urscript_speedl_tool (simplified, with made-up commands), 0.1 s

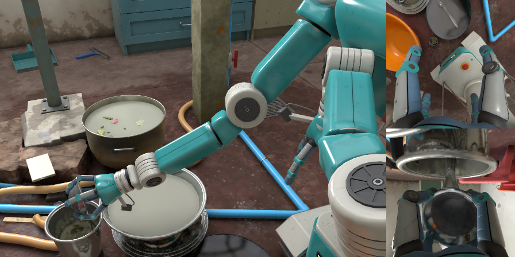R -311 659 677, -92 34 -19, -9 -66 -74, 56, tips 0 -40 122, 30 0 121, 0 29 122, -30 0 121. L 246 453 546, 0 100 0, -32 0 95, 126, tips 0 73 123, 73 0 123, 0 -73 123, -73 0 123. Camera 895, -1 54 84, 100 1 0

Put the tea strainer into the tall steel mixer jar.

right: speedl(in_tool([0.025, 0.002, 0.009, 0.00, 0.00, 0.00]), a=5)
right: rq_move(172)
right: set_thumb([0.000, -0.029, 0.008])
right: set_index([0.036, 0.030, 0.017])
right: set_middle([0.000, 0.021, 0.001])
right: set_ring([-0.030, 0.030, 0.010])
left: speedl(in_tool([0.000, 0.000, 0.000, 0.00, 0.00, 0.00]), a=5)
left: rq_move(0)
left: set_thumb([0.000, 0.000, 0.000])
left: set_index([0.000, 0.000, 0.000])
left: set_middle([0.000, 0.000, 0.000])
left: set_ring([0.000, 0.000, 0.000])
